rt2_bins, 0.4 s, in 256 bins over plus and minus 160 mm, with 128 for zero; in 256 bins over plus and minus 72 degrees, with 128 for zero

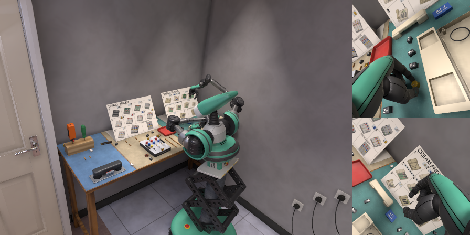R 472 -331 291, 2 1 -100, 98 18 2, 13, tips 15 28 124, 15 67 126, 7 44 74, -10 40 66, -21 39 59. L 327 -210 21, 0 0 -100, -100 -3 0, 5, tips 15 -33 124, 15 -61 126, 6 -44 74, -10 -40 66, -22 -39 59. Base. Camera -560 1319 1065, 52 -72 -45, -78 -62 8

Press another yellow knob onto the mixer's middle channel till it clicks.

0 128 128 128 128 128 128 221 128 128 128 128 128 128 128 128 128 128 128 128 128 128 128 128 129 139 128 128 127 255 129 122 126 129 132 127 128 128 125 128 128 125 129 128 125 128 128 128
